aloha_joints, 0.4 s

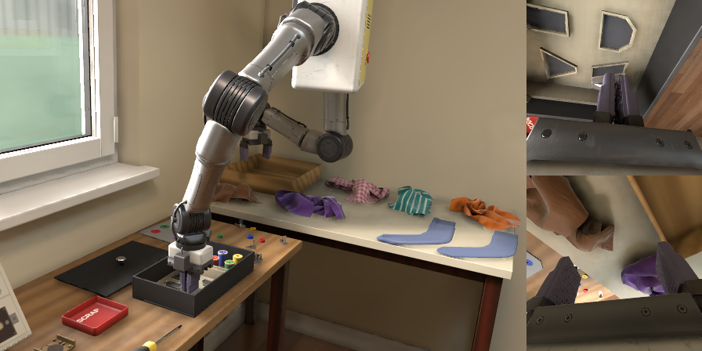R joints -12 -5 18 123 0 -110 20, 291 -312 197, 0 0 -100, -62 -78 -1, 94. L joints 27 68 -93 92 49 -33 -54, 239 468 50, 0 0 -100, -98 21 0, 5. Torso joints 621. Base. Camera -171 1535 638, 22 -94 -26, -97 -24 6
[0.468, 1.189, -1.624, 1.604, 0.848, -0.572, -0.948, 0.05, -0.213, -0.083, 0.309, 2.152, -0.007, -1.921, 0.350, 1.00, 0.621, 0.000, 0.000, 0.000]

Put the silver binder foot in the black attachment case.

[0.448, 1.147, -1.624, 1.540, 0.836, -0.540, -0.945, 0.00, -0.213, -0.083, 0.309, 2.152, -0.007, -1.921, 0.350, 1.00, 0.621, 0.000, 0.000, 0.000]
